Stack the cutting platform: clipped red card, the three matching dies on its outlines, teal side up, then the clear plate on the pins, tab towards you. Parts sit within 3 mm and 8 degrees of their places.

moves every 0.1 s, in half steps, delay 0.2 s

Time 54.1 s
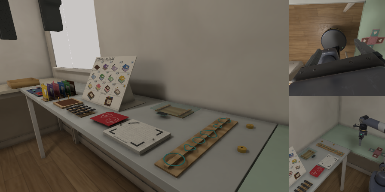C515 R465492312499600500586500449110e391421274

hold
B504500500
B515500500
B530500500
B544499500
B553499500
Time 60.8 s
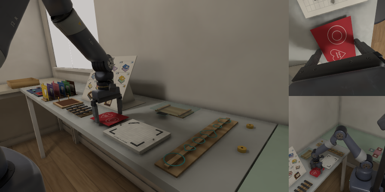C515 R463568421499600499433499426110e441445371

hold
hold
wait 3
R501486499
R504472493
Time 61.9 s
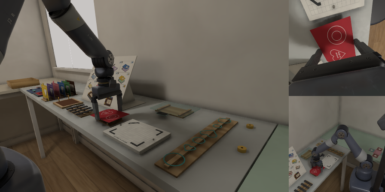C515 R465562418499600499433499426108e441440365

R562500426500504500500
R563500425499504499500
R561500423499504499500
R560500425500504500500
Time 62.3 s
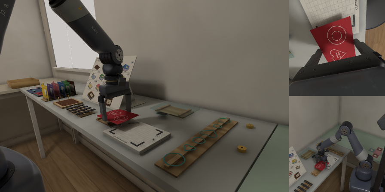C515 R476561405499600500431499428108e446438358

R556504432500504500500
R545510444
R529518464499502499500
R515522481
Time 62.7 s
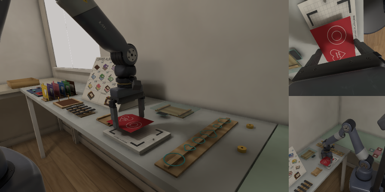C515 R489561389499600500429499430108e452437351

R504516493
hold
hold
R500498500
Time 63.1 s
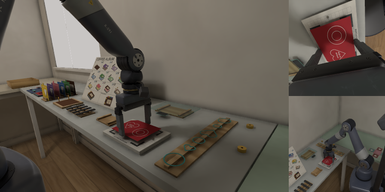C515 R493565384499600499428499430108e456438350

hold
hold
hold
R499500501
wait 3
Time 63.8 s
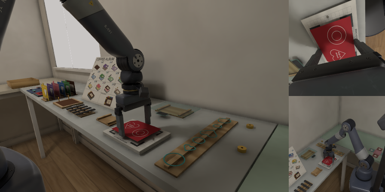C515 R493565384499600499428499430108e456438351

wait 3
R497502497504500496500
R497506497507500493500
R497506497
R499504499
R499504499
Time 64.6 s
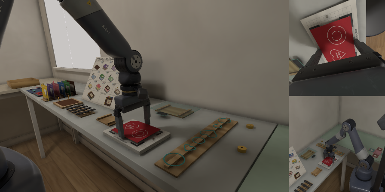C515 R493566384502600502428503430108e455438350

R499506499
R500506500
R501508501
R503508503
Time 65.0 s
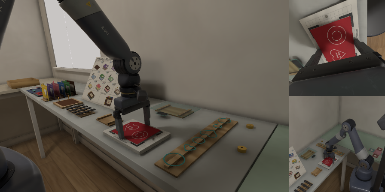C515 R493567384503600502428503430108e456438350

R506508505
R506508505
R504506504
R500500500
